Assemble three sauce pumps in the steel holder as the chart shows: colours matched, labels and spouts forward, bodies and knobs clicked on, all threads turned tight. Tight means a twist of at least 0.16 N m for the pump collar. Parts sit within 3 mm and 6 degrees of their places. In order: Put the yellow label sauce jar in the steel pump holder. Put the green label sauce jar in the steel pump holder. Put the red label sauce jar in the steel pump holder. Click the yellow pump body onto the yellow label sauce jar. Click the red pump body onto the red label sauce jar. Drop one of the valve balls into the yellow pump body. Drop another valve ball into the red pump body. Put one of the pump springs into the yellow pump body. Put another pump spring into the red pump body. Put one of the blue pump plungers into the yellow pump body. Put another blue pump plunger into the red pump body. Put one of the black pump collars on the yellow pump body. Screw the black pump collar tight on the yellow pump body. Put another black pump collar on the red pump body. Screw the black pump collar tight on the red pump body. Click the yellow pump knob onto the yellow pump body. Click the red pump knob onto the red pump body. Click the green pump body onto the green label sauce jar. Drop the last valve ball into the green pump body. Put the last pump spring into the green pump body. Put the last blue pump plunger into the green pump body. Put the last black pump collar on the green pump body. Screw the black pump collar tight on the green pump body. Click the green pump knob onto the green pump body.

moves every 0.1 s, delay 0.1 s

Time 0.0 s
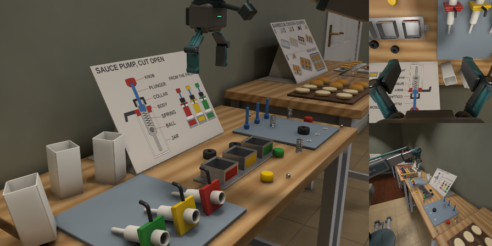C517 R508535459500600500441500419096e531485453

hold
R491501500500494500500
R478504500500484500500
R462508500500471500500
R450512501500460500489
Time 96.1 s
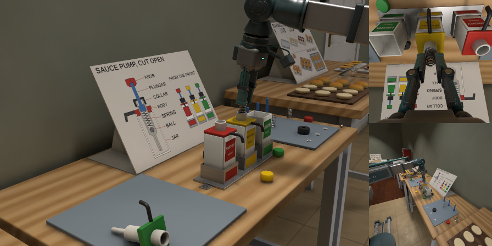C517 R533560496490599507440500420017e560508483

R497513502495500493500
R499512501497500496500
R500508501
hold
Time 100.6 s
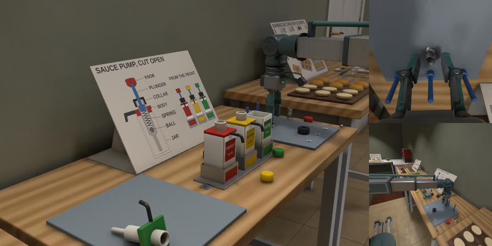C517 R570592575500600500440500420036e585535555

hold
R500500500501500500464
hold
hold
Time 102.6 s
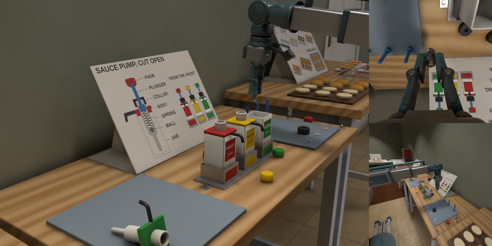C517 R547564543493600506440501420016e569510523

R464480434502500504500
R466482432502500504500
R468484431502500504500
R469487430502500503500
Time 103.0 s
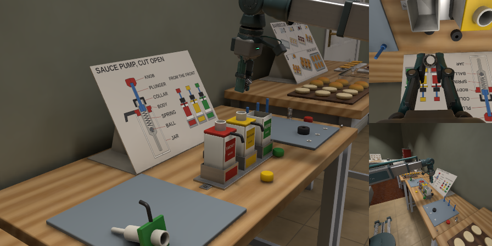C517 R534556519489599509439500420016e561504501

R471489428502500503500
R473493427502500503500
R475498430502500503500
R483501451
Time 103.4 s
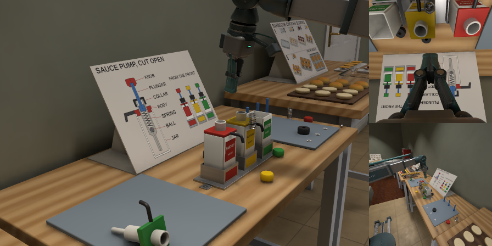C517 R523552490485598513439501421000e554501471

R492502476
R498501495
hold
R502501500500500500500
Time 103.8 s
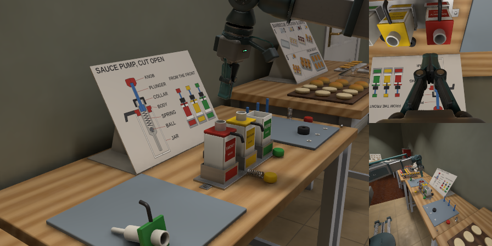C517 R520552481484598513439501421000e553502466

R511508497501499501500
R522517495
R535530492502497503500
R542541491502496504532
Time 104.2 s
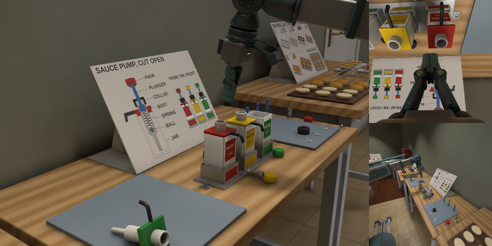C517 R525556480483597514440501420000e560506464

R544550490503496504500
R541555491503496504500
R533559493503496504500
R526561496502496504500
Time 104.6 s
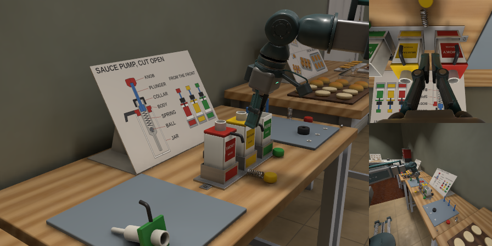C517 R540574476477596516444500417015e578524459

R515554499502497504500
R507543501
R502525501501499501500
hold
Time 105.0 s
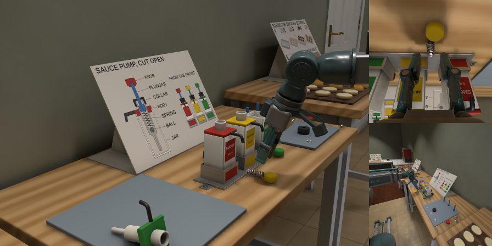C517 R545593476472594517447500415032e584538458

R500502500
hold
hold
R500498499
R500497499499500499504
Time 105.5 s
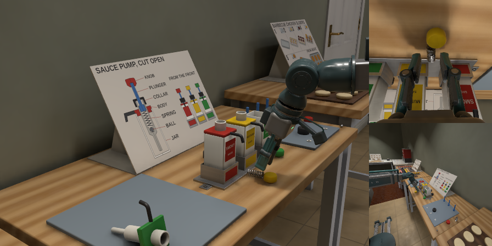C517 R545594476472594518447500415032e584538458

R500499499
R500502500499501499500
hold
hold
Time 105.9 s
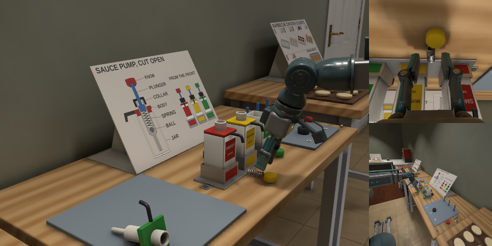C517 R545594476473595517447500415036e584538458

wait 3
R496510502
R492520504
R491522505
R494517503
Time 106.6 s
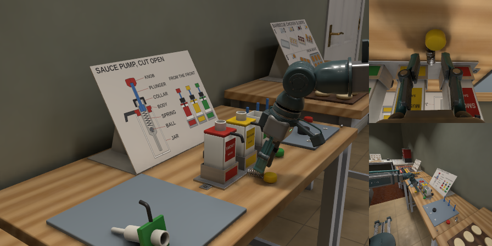C517 R543598477473595517447500415036e581542459

R497509501
hold
hold
R500500500500500500464
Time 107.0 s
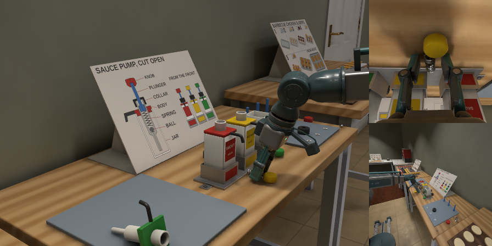C517 R542602477473595517447500415036e581544459

hold
hold
hold
hold
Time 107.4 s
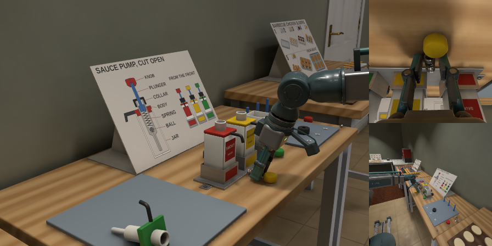C517 R542602477473595517447500415017e581544459

hold
hold
hold
R504485498501498499500
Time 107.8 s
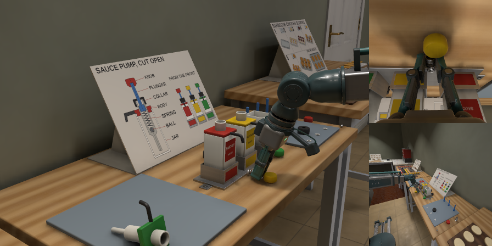C517 R542602477473595517447500415016e581544459

R508469495504495497500
R510454493512484490500
R508449493520473483500
R502448494525465476500
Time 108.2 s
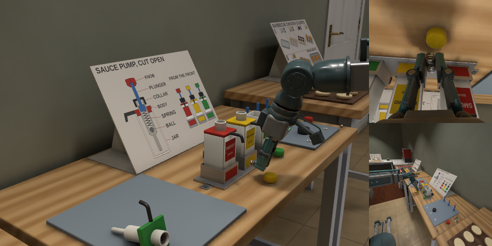C517 R545590476478595522457511410016e581533454

R496450496526463472500
R488453498525463468500
R483457499523463466500
R477460500521464463500
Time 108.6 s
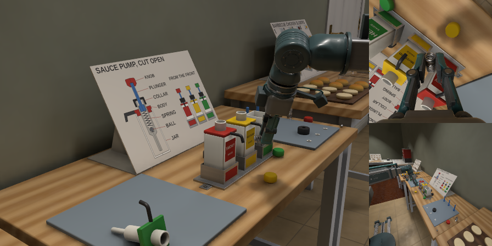C517 R543573474494589545509545411016e569522443

R473463500519466461500
R468466501517468459500
R464470502515470457500
R458476503513472455500
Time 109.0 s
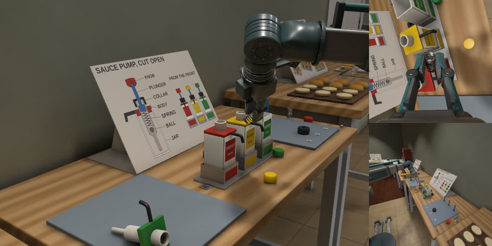C517 R533560474510575565565545438016e550519434

R456484504512475456500
R462499503509480462500
R474511502507486470500
R487512501504492482500
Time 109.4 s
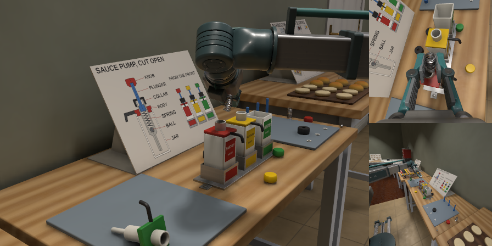C517 R519555475523556579593510466016e530526429

R495507500
hold
hold
hold
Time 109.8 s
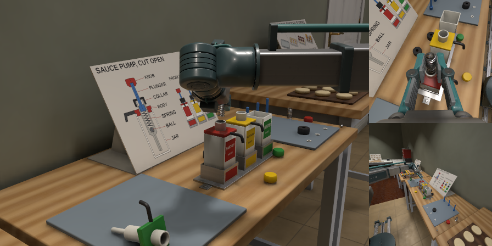C517 R517558475525551582596500471016e528529428

R499504500
R499508501
R500509502
R500507502
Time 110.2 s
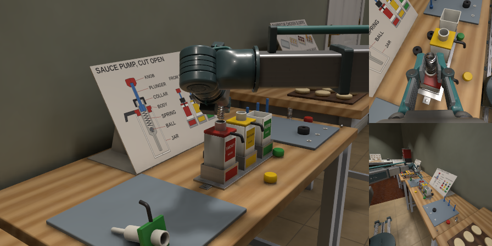C517 R517560476525551582596500470016e527531428

R500505501503499499500
R500505499506499499500
hold
R500502499503500499500
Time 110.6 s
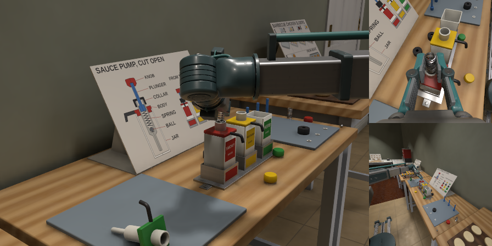C517 R517562476525547585596501471016e528534427

hold
hold
hold
R499503498506500498500
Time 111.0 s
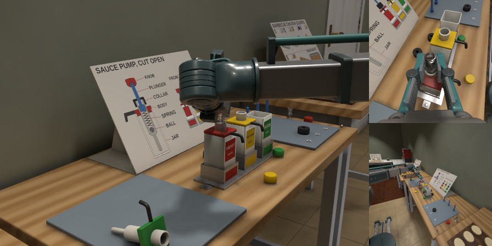C517 R517562476525546585596500471016e527535427

R499506496512500496500
R498507496512500496500
R499505497508500497500
R500502499504501499500
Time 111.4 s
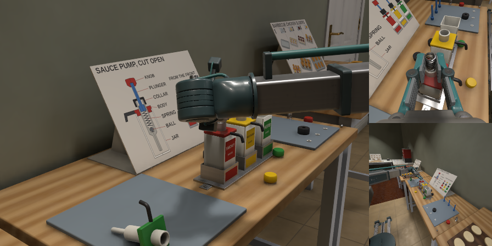C517 R516564474527535590596500471016e526541424

hold
R500501500501500500500
hold
R500500500
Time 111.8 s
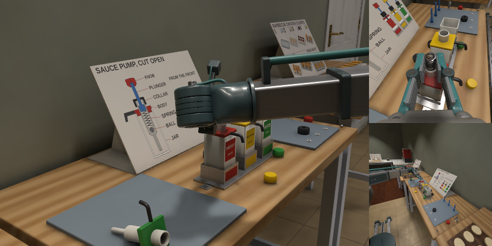C517 R516564474527532591596501471016e526543423

hold
hold
R500500500500500500513
hold
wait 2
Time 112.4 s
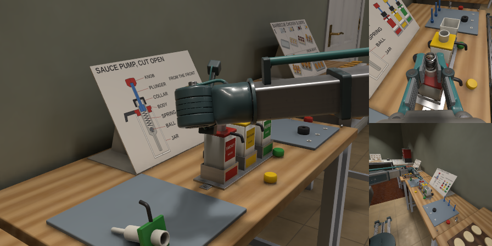C517 R516564474527532591596501471019e526543423

hold
hold
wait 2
R498495502
R497490507
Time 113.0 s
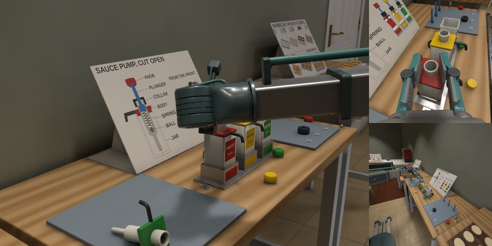C517 R516564474527532591596500471030e526543423

R501489526
R506491548
R512495564495500502500
R514498570489500504500
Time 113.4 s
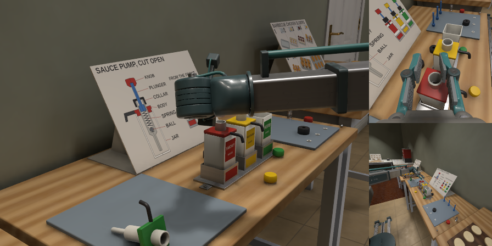C517 R517561485528532591596500471030e527540436

R517500571483500505500
R519501570480500506500
R521502570478500507500
R523504568477499508500
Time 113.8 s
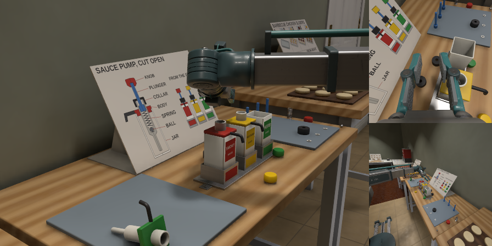C517 R523561511526552581595500470030e534529463

R525505568476499508500
R527505567475500508500
R529506566475500508500
R530507565475500509500
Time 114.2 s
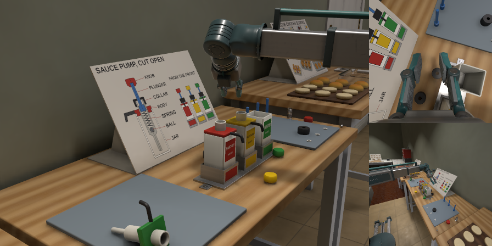C517 R532563536519576562595500470030e545519494

R532508563475500509500
R533509563475500508500
R535511562476500508500
R536514561477500508500
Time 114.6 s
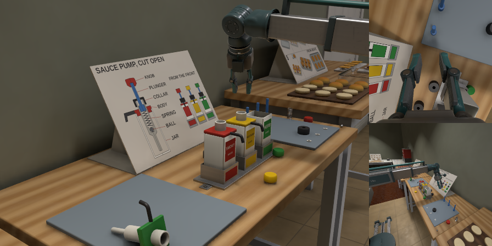C517 R541565556512592538595500470030e554515519

R537518558478500507500
R535522554480500507500
R528526542484500505500
R519527528488500504500
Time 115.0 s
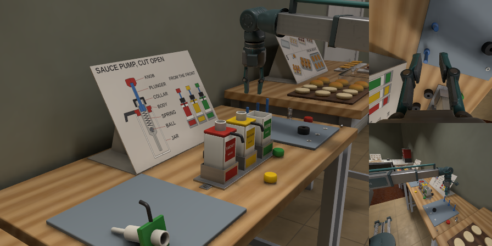C517 R555573579502600508595500470030e571518558

R509520514
hold
hold
R500500499500500500500
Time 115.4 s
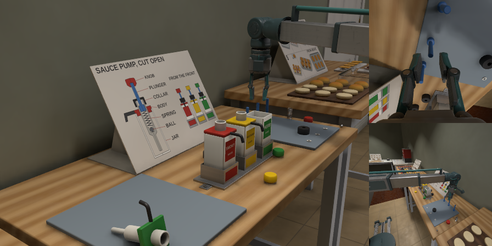C517 R559579585500600500596500470030e574523565

hold
R500502500
R500511500
R500521500
R500526500
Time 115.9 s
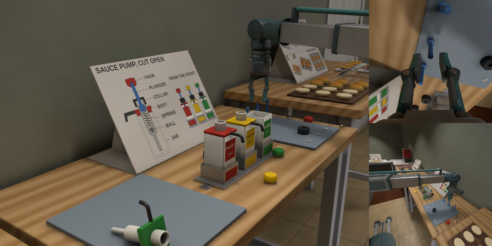C517 R559582585500600500596500470030e574526565

R500524500
R500518500
R500513499
hold
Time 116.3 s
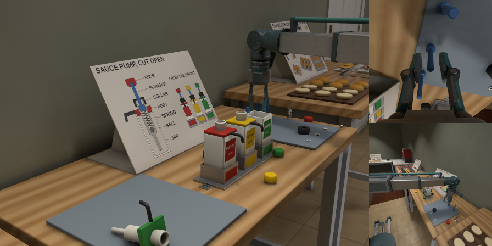C517 R559590585500600500596500470030e574532565

R500502500
hold
R500500500500500500470
R500500500
hold
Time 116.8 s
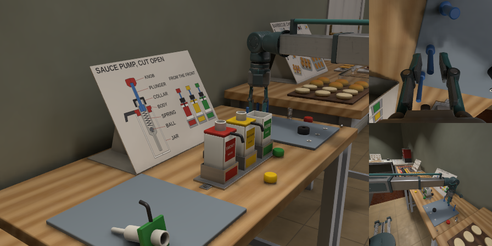C517 R559590584500600500596500470026e574533564

hold
hold
hold
hold
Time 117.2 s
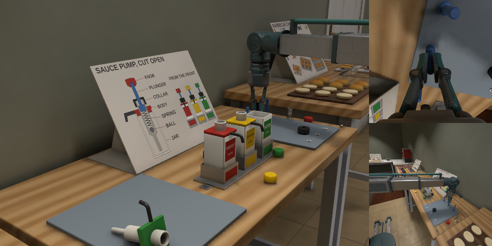C517 R559590584500600500596500470008e574533564

hold
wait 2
R500484498
R498468494
R494452481
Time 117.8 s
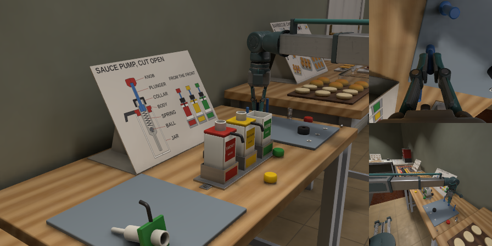C517 R559587584500600500596500470008e574528564

R490448467
R485451453
R483457445
R481465439
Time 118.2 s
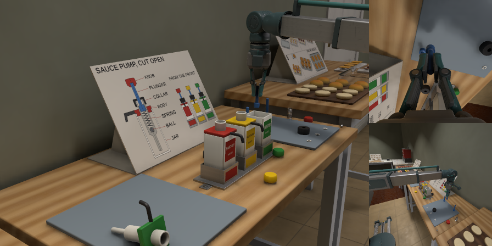C517 R555569572500600500596500470008e570513550

R480470436
R479474434
R479478432
R478481432
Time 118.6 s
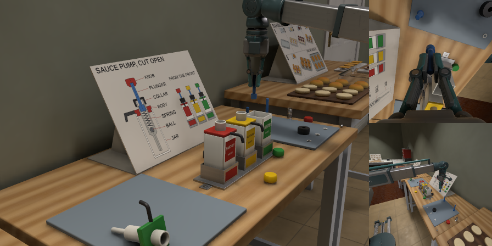C517 R548559549500600501595500470008e565504529

R478484431
R478486431
R478488430
R479491430
